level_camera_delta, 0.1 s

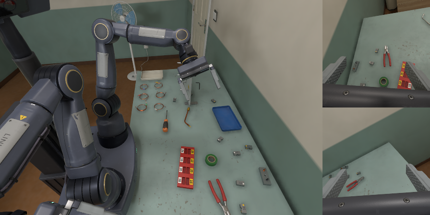R -132 372 39, 89 44 -14, -27 26 -93, 110. L 132 394 510, 30 62 -72, -93 35 -9, 110. Base. Camera 835, -4 67 74, 100 6 0

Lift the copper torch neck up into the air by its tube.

R518495498499497494460 L499504504504504496460 B500500500
